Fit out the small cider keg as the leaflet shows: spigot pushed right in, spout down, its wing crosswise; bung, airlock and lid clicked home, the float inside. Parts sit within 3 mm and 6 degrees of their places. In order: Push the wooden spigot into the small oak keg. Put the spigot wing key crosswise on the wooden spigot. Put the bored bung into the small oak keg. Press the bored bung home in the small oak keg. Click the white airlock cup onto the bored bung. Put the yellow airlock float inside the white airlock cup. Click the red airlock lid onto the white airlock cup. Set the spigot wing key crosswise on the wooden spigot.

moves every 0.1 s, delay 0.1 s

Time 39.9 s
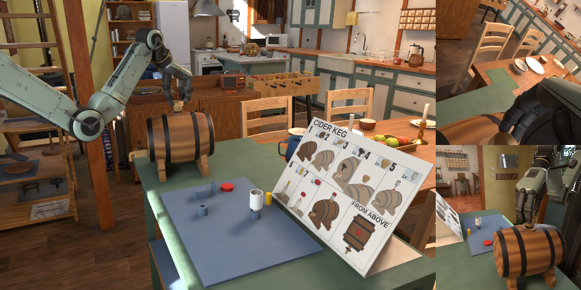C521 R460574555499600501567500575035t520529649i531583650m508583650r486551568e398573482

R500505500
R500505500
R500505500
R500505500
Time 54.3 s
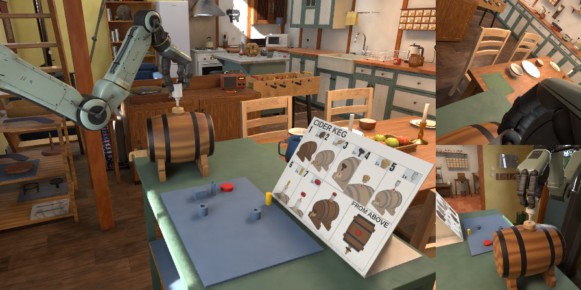C521 R460560555499600501567499574027t519532648i531578650m508579650r486551568e403566487

hold
R500502500
R500504499501500500500
R500505499
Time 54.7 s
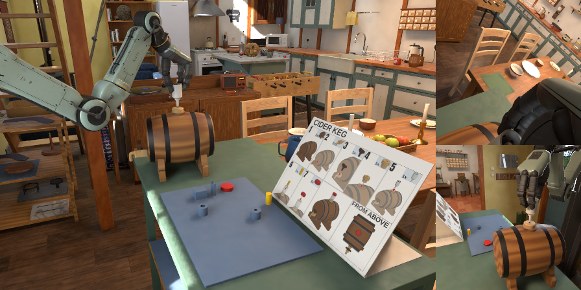C521 R460561555499600502567499574027t519532648i531578650m508579650r486551568e403566486

R500505499
R499505500
R500505500
R500505500t505537486m499482493
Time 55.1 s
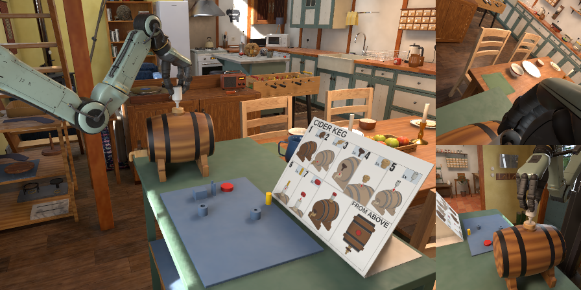C521 R460563555499600502567499574027t519532648i531578650m508579650r486551568e402568485

R500505500
R500505500
R500505500
R500505500
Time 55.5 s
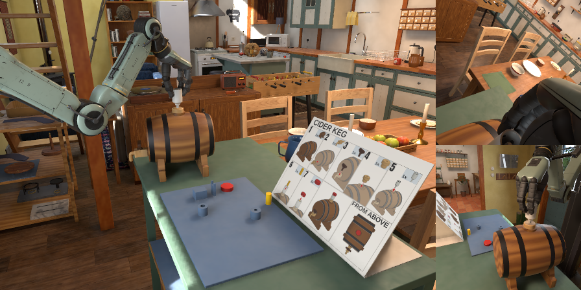C521 R460565555499600502567499574027t519532648i531578650m507579650r486551568e401569484

R500505500
R500505500
R500506500
R500506500
